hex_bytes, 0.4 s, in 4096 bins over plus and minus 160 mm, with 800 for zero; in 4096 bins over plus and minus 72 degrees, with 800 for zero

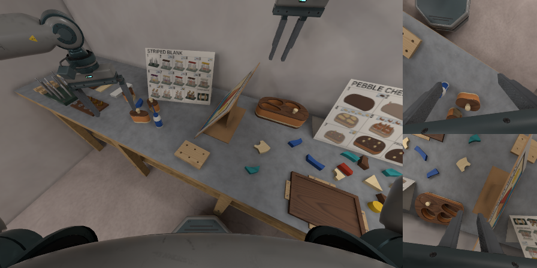R 284 214 537, 1 100 0, -97 1 26, 32. L -341 361 405, 0 100 0, -97 0 -26, 125. Base. Head 0 52. Camera 579, 0 79 62, 100 0 0

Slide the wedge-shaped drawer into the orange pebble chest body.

983D358887F680375EBFE7FE805802800800800064800800800800800
